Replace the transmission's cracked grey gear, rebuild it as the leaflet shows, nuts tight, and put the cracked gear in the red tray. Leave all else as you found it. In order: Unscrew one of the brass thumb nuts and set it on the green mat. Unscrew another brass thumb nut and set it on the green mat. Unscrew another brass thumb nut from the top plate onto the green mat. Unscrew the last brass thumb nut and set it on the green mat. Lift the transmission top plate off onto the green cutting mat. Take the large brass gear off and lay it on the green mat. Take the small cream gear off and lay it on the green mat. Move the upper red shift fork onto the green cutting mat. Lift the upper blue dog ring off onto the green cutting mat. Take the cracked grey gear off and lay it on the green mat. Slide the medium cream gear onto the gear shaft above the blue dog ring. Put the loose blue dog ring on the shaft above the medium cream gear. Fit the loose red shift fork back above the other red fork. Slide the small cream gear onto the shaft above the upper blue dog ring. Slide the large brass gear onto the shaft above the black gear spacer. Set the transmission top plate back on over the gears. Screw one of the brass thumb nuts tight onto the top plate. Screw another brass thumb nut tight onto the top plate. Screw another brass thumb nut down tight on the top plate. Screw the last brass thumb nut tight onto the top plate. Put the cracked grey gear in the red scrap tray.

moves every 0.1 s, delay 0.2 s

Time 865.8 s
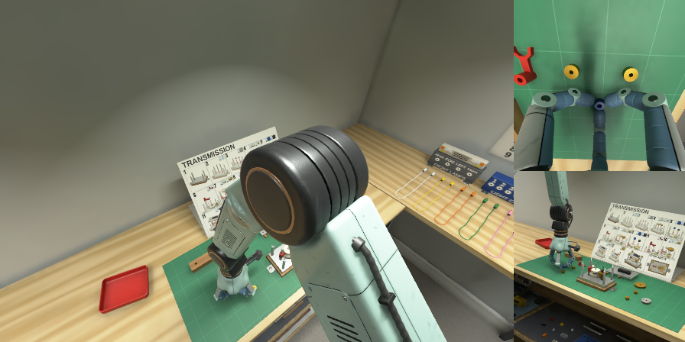C541 R482683316499600501512501401016t500484632i514508632m486508632e511542291

Rt500502498i496498497m503498497
Rt500505496i492496494m508495494
Rt500508495i489494492m511494492
Ri491495494m510494494
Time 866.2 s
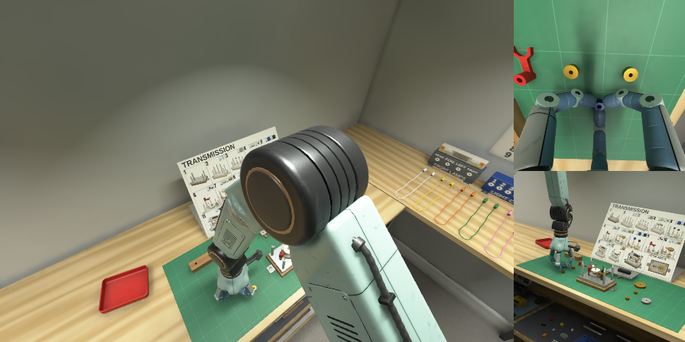C541 R482683316499600501512501401011t500487632i512507632m488507632e511542291

hold
hold
R500492500
R500482500
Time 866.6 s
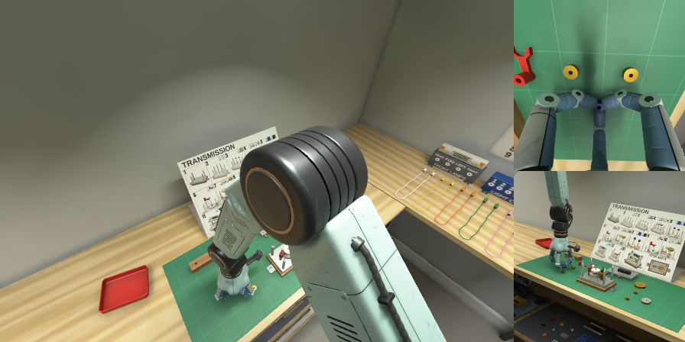C541 R482683316499600501512501401009t500488631i511506631m489506631e511542291

R501475501500503500500
R503472502500506500500
R509473505500507500500
R516475510499508500500
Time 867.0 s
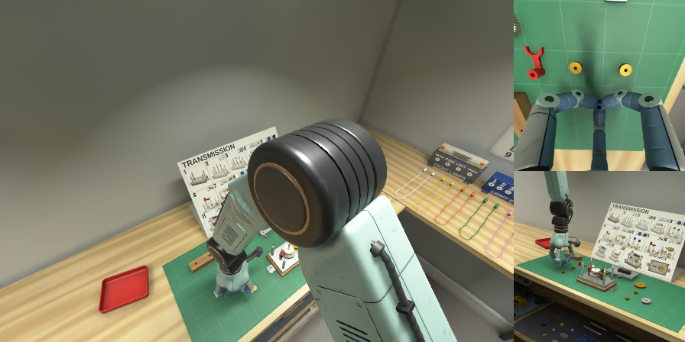C541 R483678316499600501512501401009t500488631i511506631m489506631e514537288

R524477515499508500500
R532478520500508500500
R537480523500507500500
R541482525500508499500
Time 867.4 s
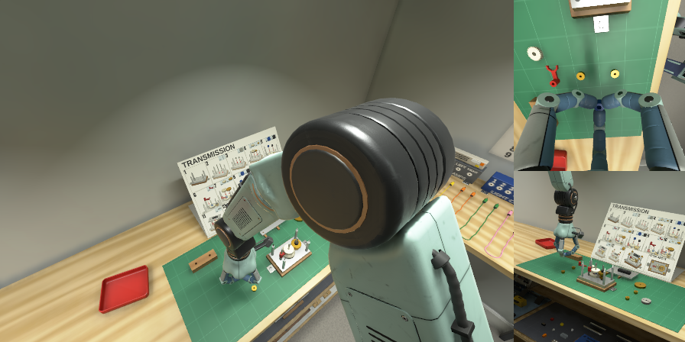C541 R488667320499600501501501400009t500488631i511506631m489506631e522531284

R542486526500508499500
R542491527500508500500
R540496525500508500500
R534499521500508499500
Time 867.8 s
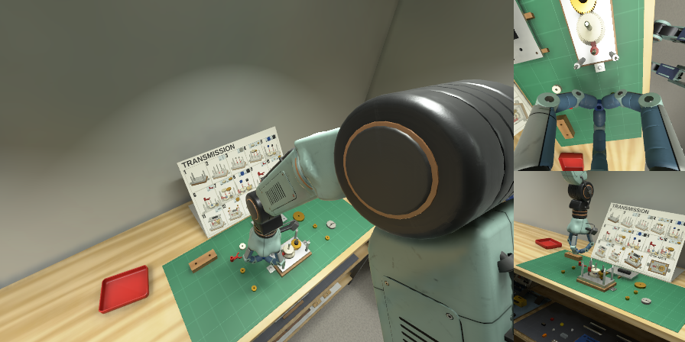C541 R507658331499600501487501401009t500488631i511506631m489506631e533527283

R527502517500507499500
R520505512500506499500
R513508508500504499500
R506510503
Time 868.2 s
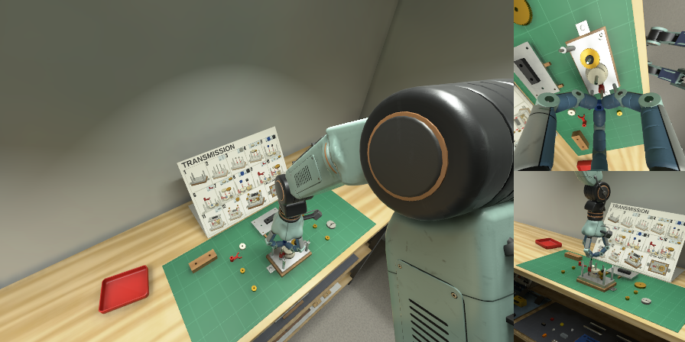C541 R521657340499600500476500403009t500488631i511506631m489506631e539528287

R501507501
R500502500
R500500500501500500500
hold
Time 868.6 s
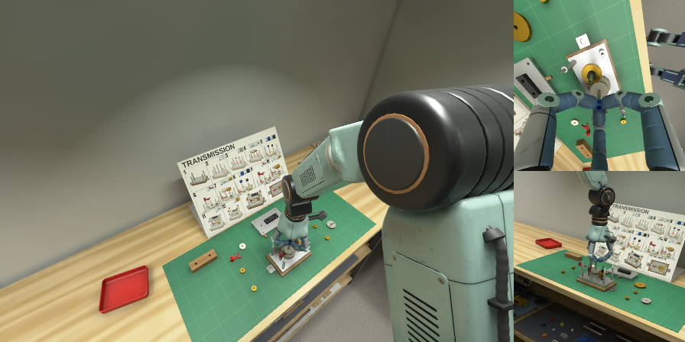C541 R525660343500600500472500404009t500488631i511506631m489506631e540530290

hold
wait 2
R500501499
R500503499m510494492
R500505500
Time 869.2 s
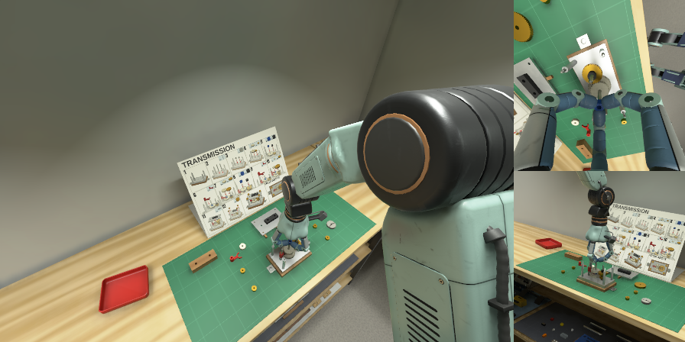C541 R525660343500600501472501404009t500488631i511506631m489506631e540530290

R500506500
R500505500
R500505500
R500505500
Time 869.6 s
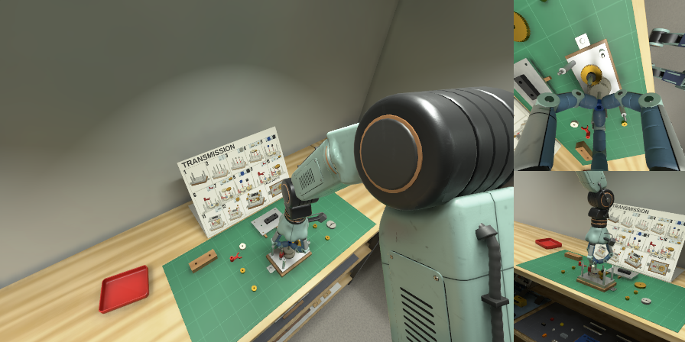C541 R525662342500600501472501404009t500488631i511506631m489506631e539531291

R500505500
R500505500
R500505500
R500505500
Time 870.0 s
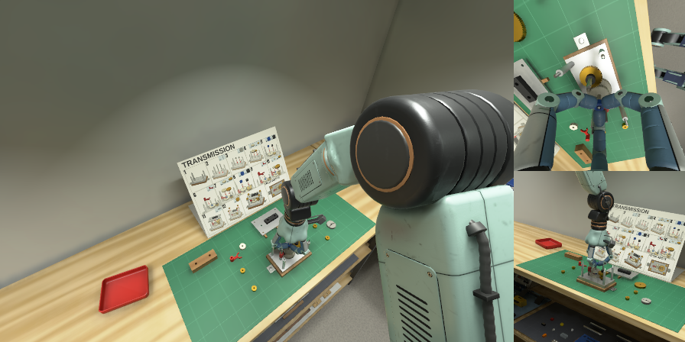C541 R525665342500600501472501404009t500488631i511506631m489506631e539532292

R500505500
R500505500
R500505500
R500505500
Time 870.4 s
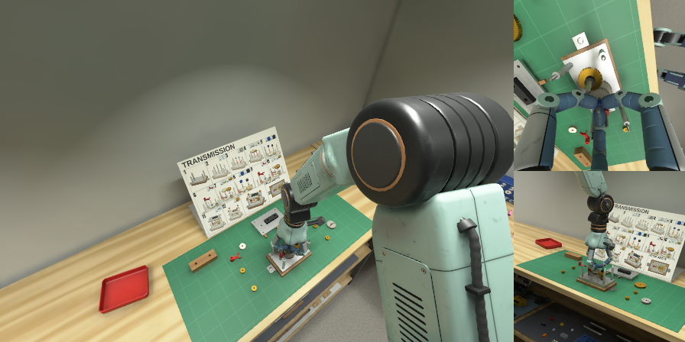C541 R525666342500600501472501404009t500488631i511506631m489506631e539533293

R500505500
R500505500
hold
R500500500
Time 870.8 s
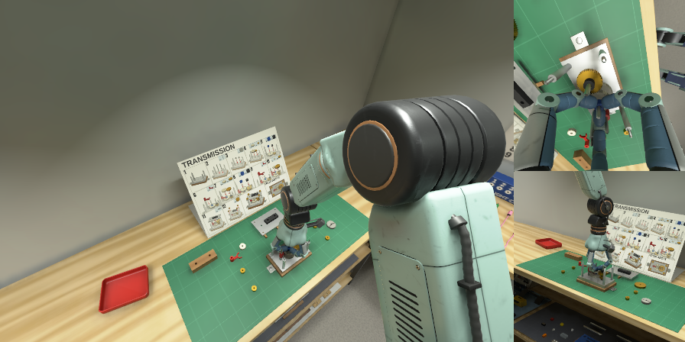C541 R525669342500600501472501404009t500488631i511506631m489506631e538534295

hold
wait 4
R500500500t500505497i493495495m509495493
Rt500502499i497498499m504498498
R500499500t500499500i500501500m499500500
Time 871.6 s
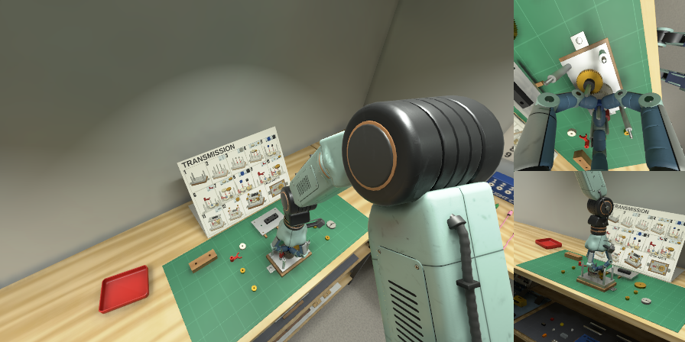C541 R525669343500600501472501404009t500488631i511506631m489506631e538534295

Rt500497500i502502500m497501500
R500500500t500496500i503502500m497502500
hold
Rm498501500
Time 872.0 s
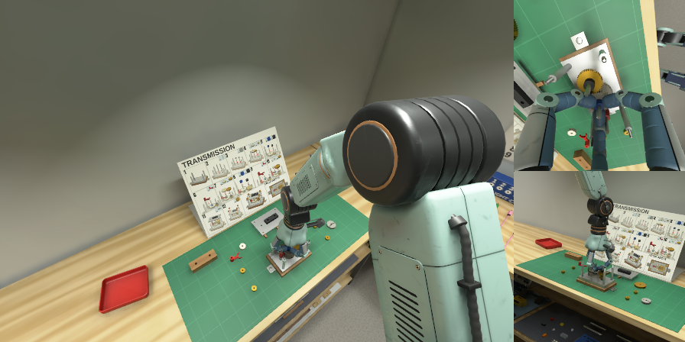C541 R525669343500600501472501404012t500486632i512507632m488507632e538534295

Ri502501501m498501501
R500498500t500499501
R500490500
R500482500i500500501
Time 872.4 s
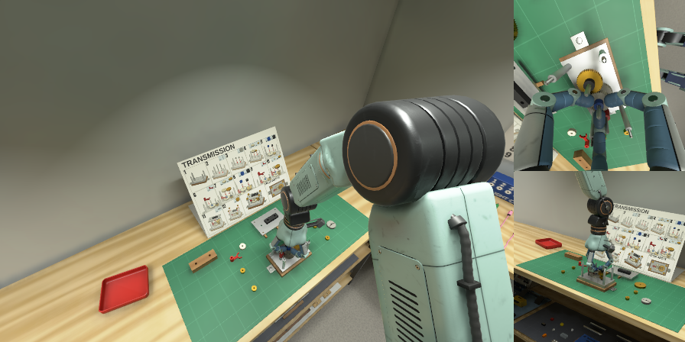C541 R525669343500600501472501404017t500483631i514508632m486508632e538534295

R500478500500498500500t500502499i497498498m503498498
R498479500500495500500t500501500i499500500m500500501
R492484500500494500500t500502499i497499498m502499499
R484490499499493500500t500500501i501501501m500500501
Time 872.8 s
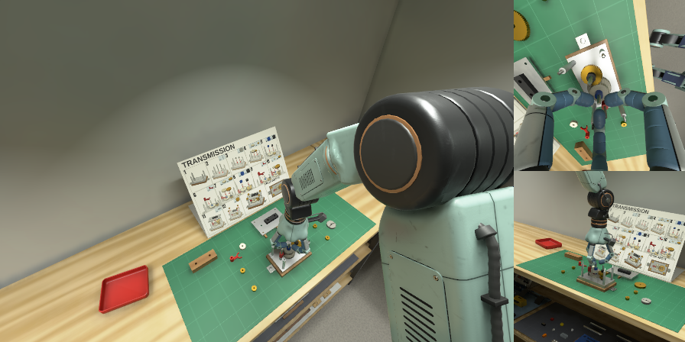C541 R525661343499600501475501403017t500483632i514508632m486508632e539531291

R475496498499493500500
R467498498500494500500
R461499498500494500500
R458501498500493500500
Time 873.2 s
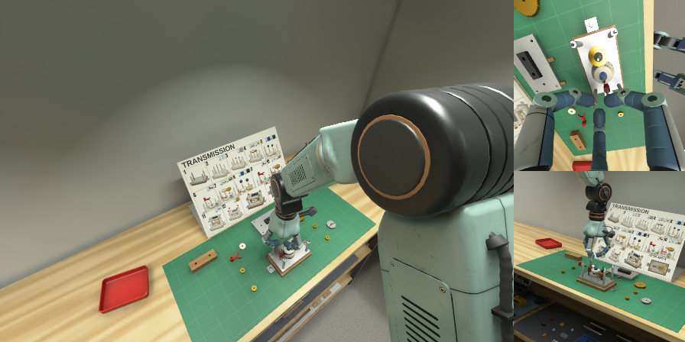C541 R517657342500600500484500401017t500484633i514508632m486508632e537529288

R456506498500493500500
R455512497500494500500
R455518497500494501500
R457523498500494501500
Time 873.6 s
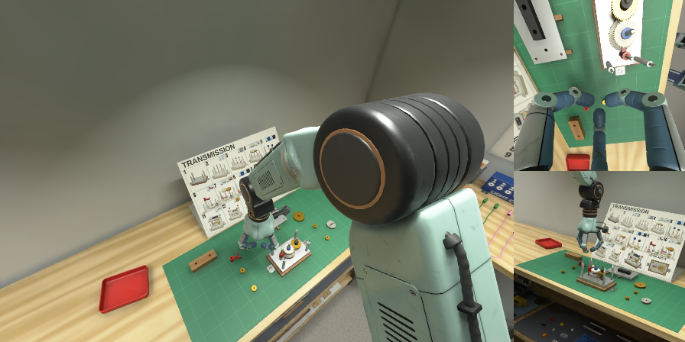C541 R498659341500600500494500400017t500483633i514509632m486508633e529532289

R465525498500494501500
R473525498501494501500
R483523499501496501500
R492519500
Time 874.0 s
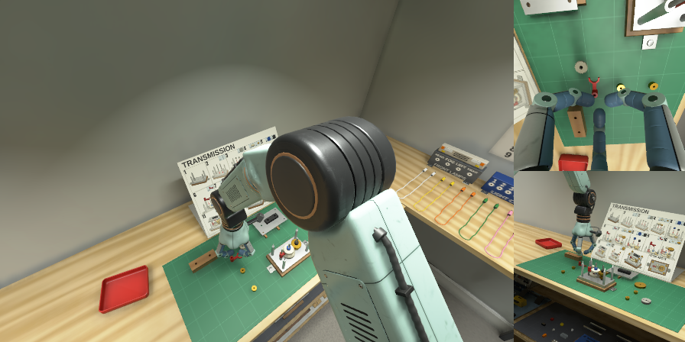C541 R481669340500600500504500400017t500483633i514509632m486508633e518540294

R497511500
R500503500
hold
hold
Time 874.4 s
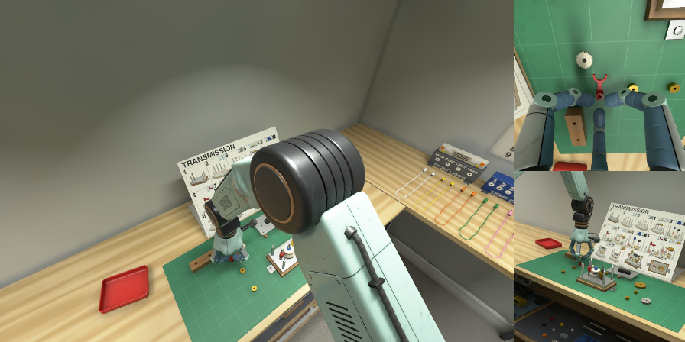C541 R478675340500600501506501400017t500483633i514509632m486508633e513546296

R500507500
R500514500
R500516500
R500513500
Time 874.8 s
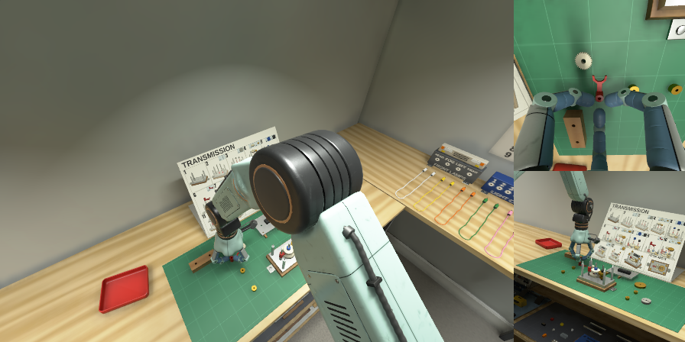C541 R478677340499600501506501400017t500483633i514509632m486508633e513546297

R500507500
hold
R500500500
Rt500505500i496497500m504498500
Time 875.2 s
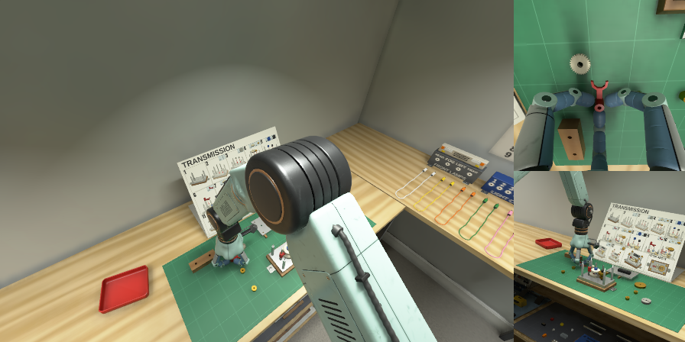C541 R478682340499600501506501400017t500483633i514509632m486508633e512550299

hold
Rt500505500i496497500m504497500
Rt500500499i499500500m504497500
Rt500503498i495498497m504497497
Rt500506495i491495493m509495493
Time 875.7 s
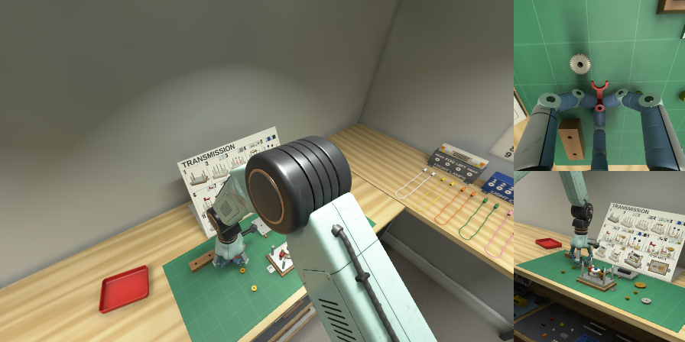C541 R478682340499600501506501400010t500488633i512507633m489507633e512550299

Rm508496493
Rt500506496
hold
Ri492494494
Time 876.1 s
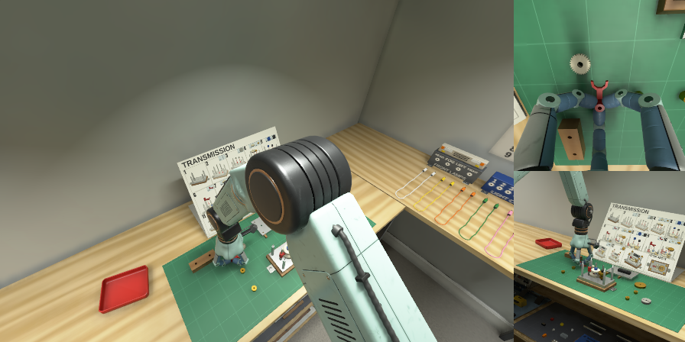C541 R478682340499600501506501400008t500488632i511507632m490505632e512550299

hold
R500498500
R500491500
R501482500
R502474499
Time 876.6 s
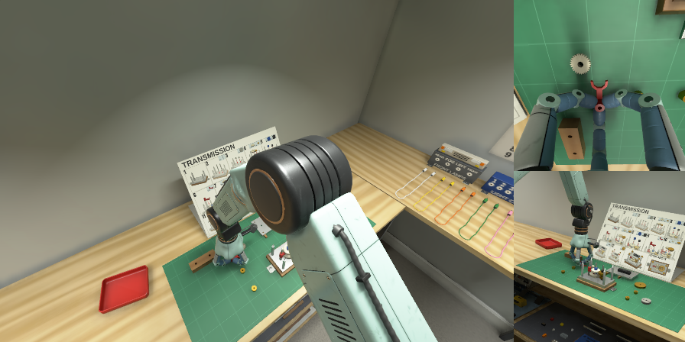C541 R478681340499600501506501400008t500488632i511507632m490505632e512550299

R505470499500499500500
R512469500
R522470500
R532472499499499500500
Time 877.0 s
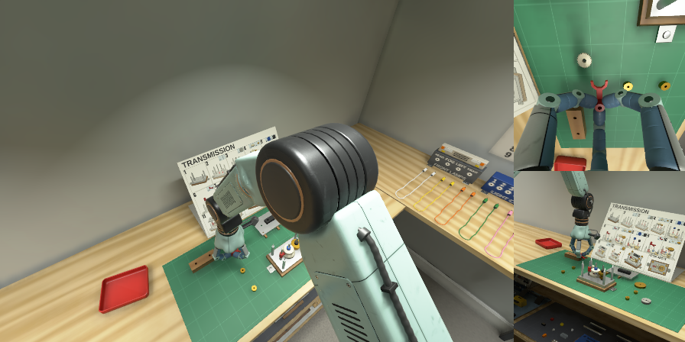C541 R479670340499600501507501400008t500488632i511507632m490505632e515543295

R538475498
R544481498i491493493
R547486498t500507495i490492492m509496494
R546493499500499499500t500507496i491493493m507497495
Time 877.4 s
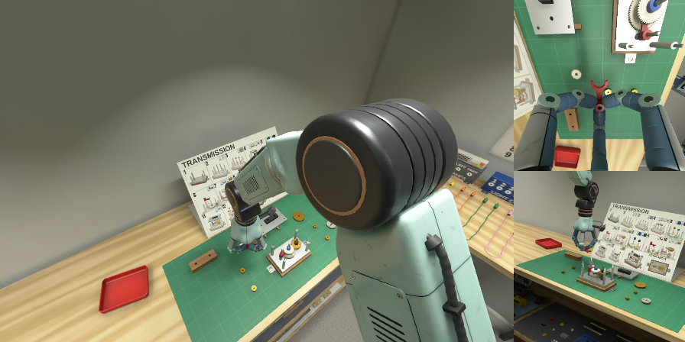C541 R494658339499600501508501400008t500488632i511507632m490505632e525533289

R542498499t500507495i490492492m508496494
R534502499t500508495i490492491m509496493
R526504499i489491491m509495493
R515508499500499499500
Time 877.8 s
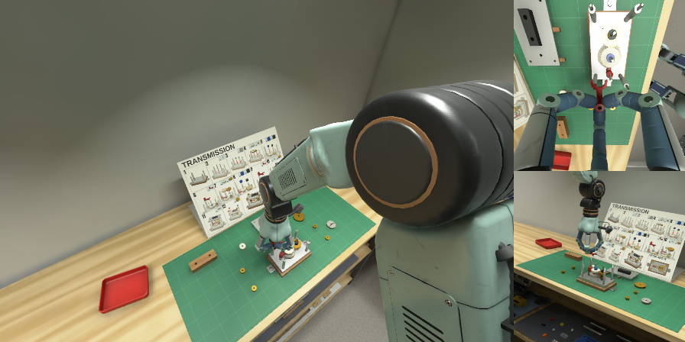C541 R511656339499600501509501400008t500488632i511506632m491505632e535528285

R507511499t500508494
R502508500
hold
R500500500
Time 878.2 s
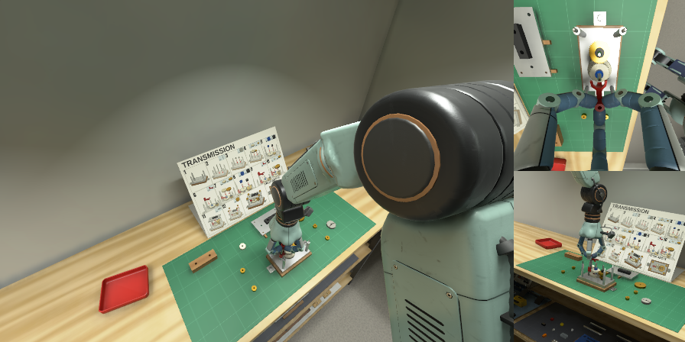C541 R519659338499600501509501400008t500488632i511506632m491505632e537528286

Rt500506496i492493493m506497496
R500500500500501500500
R499501500500505500500
R498502500500508500500
R499503500
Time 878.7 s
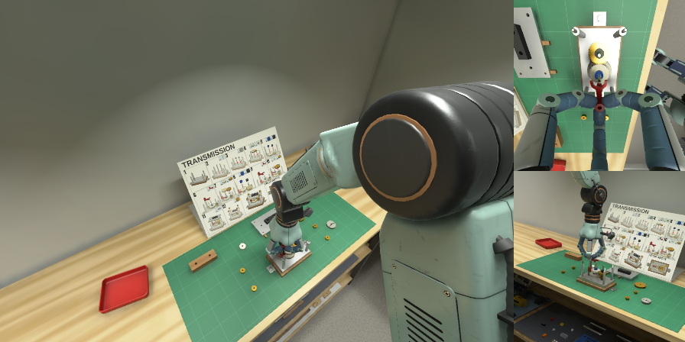C541 R519659338500600501509501400008t500488632i511506632m491506632e537528287

R500504500
R500505500
R500505500
R500505500
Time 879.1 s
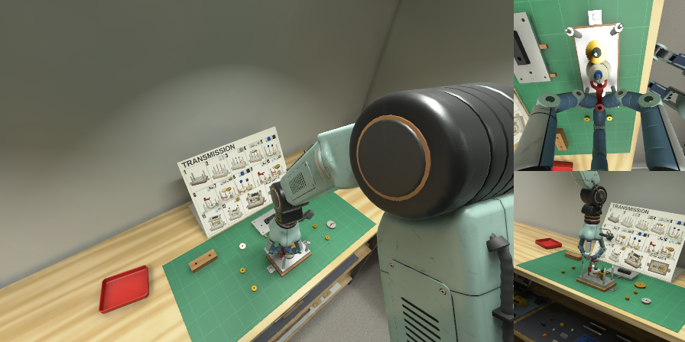C541 R518661338500600501502501400008t500488632i511506632m491506632e537529288

R500505500
R500505500
R500505500
R500505500
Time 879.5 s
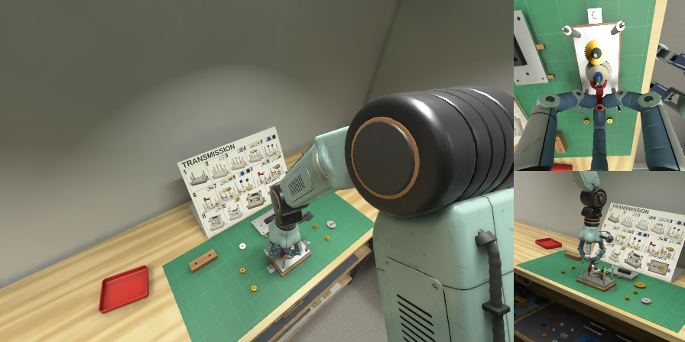C541 R518663338500600501502501400008t500488632i511506632m491506632e536530289

R500505500
hold
Ri492492492m505497497
hold
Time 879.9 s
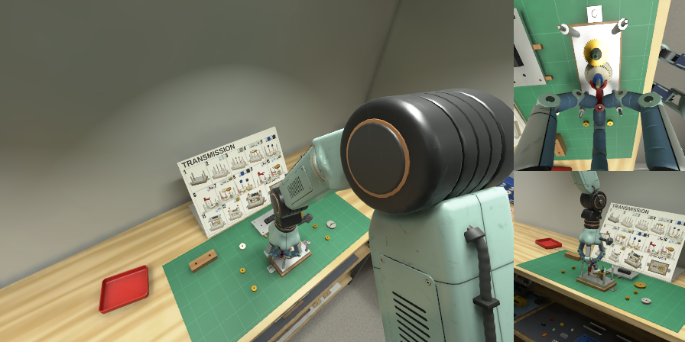C541 R518665338500600501502501400008t500488632i511506632m491506632e536531291

hold
hold
R500501500500498500500
R500502500500497500500t500507495i491491492m506497496
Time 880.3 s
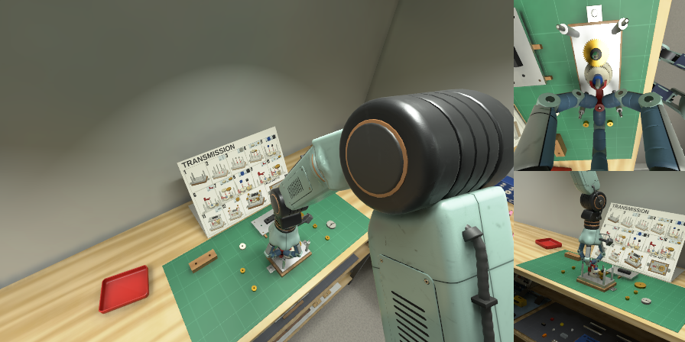C541 R518665338500600501502501400008t500488632i511506632m491505632e536531291

R500503500
R500503500i490491491
R500503500t500508495
R500503500
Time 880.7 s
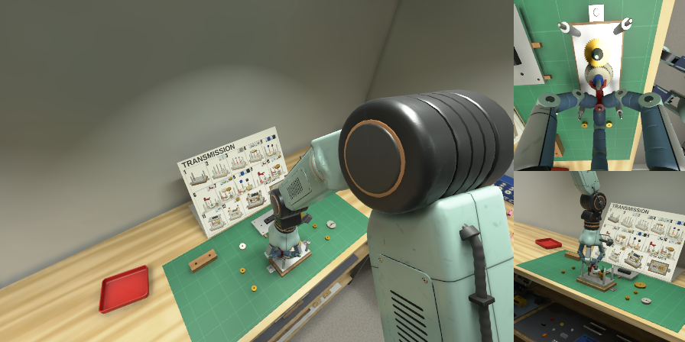C541 R518666338500600501504501400008t500488632i512506632m491505632e536532291

R500503500m507496495
R500503500i489491490
R500503500t500508494
R500500500t500509494i488490489m508495494
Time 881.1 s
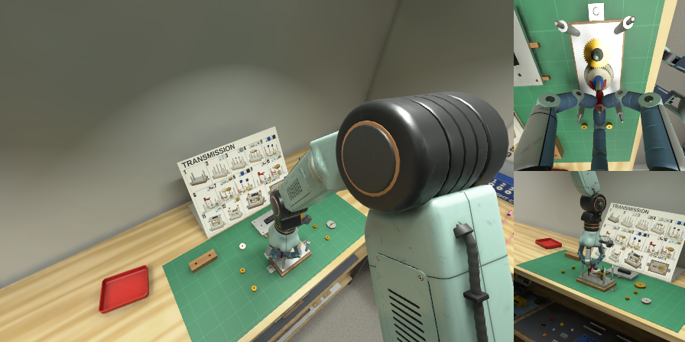C541 R518667338500600501504501400008t500488632i512506632m491505632e535532292

hold
hold
hold
hold
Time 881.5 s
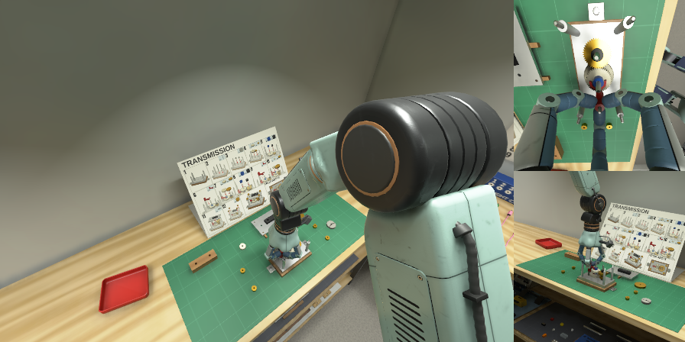C541 R518667338500600501504501400008t500488632i512506632m491505632e535532292

hold
Rt500507495i490492492m506496496
Rt500503498i496497497m503499498
Rt500499500i501500500m499500500
Rt500497500i503502500m497502500
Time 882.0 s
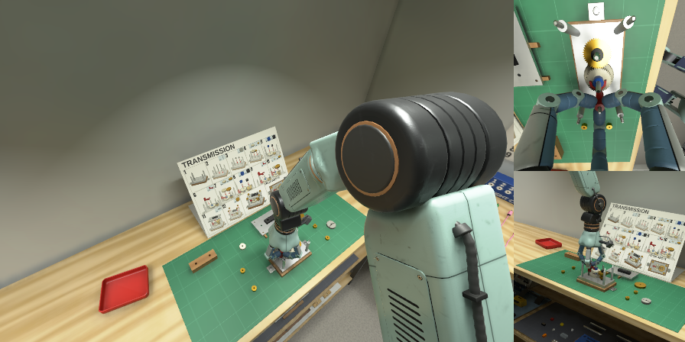C541 R518667338500600501504501400008t500488632i512506632m491505632e535532292

Rt500496500i503502500
hold
Ri500501500m498501500
hold
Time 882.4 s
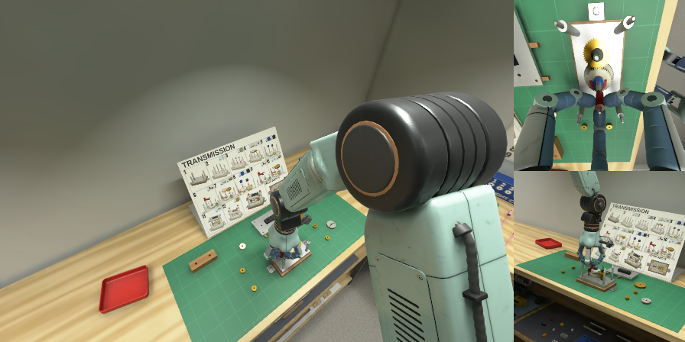C541 R518667338500600501504501400014t500484632i514507632m488507632e535532292

Rm498501500
hold
Rm499501501
R500499500
R500491500
R500482500t500496500i504502500m496502500
R499479500
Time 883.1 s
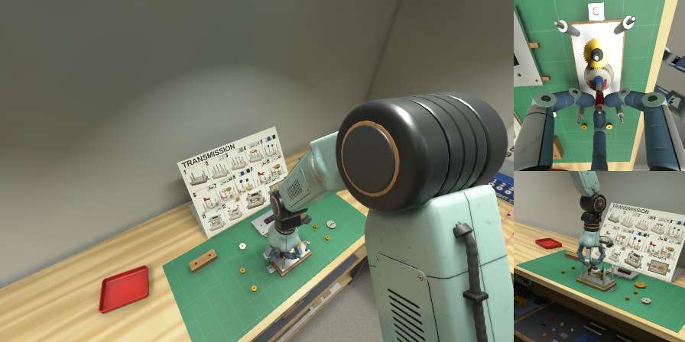C541 R518667338500600501504501400017t500484632i514508632m486509633e535532292

R497482501
R491487504
R484492507
R475496511
